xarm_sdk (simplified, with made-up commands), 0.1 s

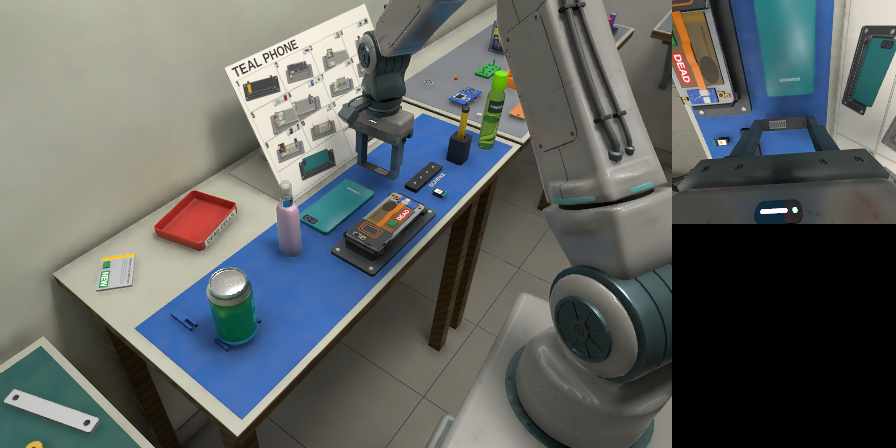R 500 -295 780, -1 0 -100, 100 -9 -1, 64. Base. Camera 120 431 1359, 41 -62 -67, -84 -55 0
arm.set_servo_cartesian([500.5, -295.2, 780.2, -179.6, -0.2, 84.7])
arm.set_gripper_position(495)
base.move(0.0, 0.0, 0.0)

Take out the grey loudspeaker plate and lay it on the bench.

arm.set_servo_cartesian([502.1, -296.3, 758.6, -179.9, -0.1, 84.7])
arm.set_gripper_position(418)
base.move(0.1, 0.0, 0.0)
